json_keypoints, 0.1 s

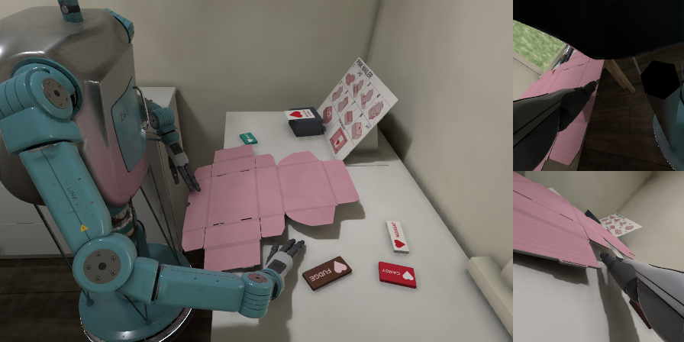R 527 -290 716, 18 25 -95, 57 77 30, 29, tips 56 104 74, 27 143 97, 5 153 102. L 219 118 726, 0 -1 -100, -60 80 -1, 29, tips 55 -104 74, 27 -145 95, 4 -151 105. Base. Camera 418 -768 1446, 6 79 -61, 100 -6 2
{"right": {"points": [506.4, -319.0, 830.8, 513.5, -308.6, 709.0, 541.5, -270.6, 723.9], "thumb": [55.6, 103.8, 74.5], "index": [26.6, 143.5, 96.5], "middle": [4.8, 153.1, 102.1]}, "left": {"points": [218.7, 118.7, 845.8, 204.4, 137.5, 725.6, 234.0, 98.4, 726.0], "thumb": [55.1, -103.9, 74.2], "index": [26.7, -145.2, 95.2], "middle": [3.9, -150.9, 105.3]}, "base": [0.0, 0.0, 0.000]}

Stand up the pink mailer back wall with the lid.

{"right": {"points": [513.0, -318.2, 823.8, 520.7, -307.5, 702.1, 547.5, -269.3, 717.0], "thumb": [55.4, 103.9, 74.5], "index": [26.5, 142.9, 97.1], "middle": [4.8, 152.7, 102.6]}, "left": {"points": [219.0, 118.6, 837.3, 204.3, 137.9, 717.3, 234.0, 98.6, 717.4], "thumb": [55.1, -103.9, 74.3], "index": [26.6, -145.4, 95.2], "middle": [4.4, -153.2, 102.2]}, "base": [0.0, -0.1, 0.000]}
